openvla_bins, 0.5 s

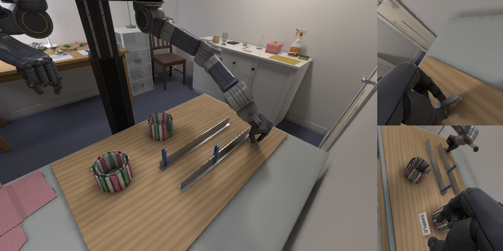R -377 -96 461, -4 79 62, 100 -1 7, 14, tips 15 26 124, 15 68 125, 7 44 74, -10 41 66, -21 39 59. L 256 56 655, -1 73 68, -96 19 -22, 0, tips 15 -36 124, 16 -56 125, 7 -44 67, -10 -40 59, -21 -40 54. Base. Camera 473, 4 -79 -61

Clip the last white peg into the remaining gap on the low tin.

128 128 128 128 128 128 39 128 128 128 128 128 128 128 128 128 128 128 128 128 128 128 127 99 107 128 132 131 1 129 128 128 128 128 128 128 127 127 127 127 127 128 127 127 128 128 128
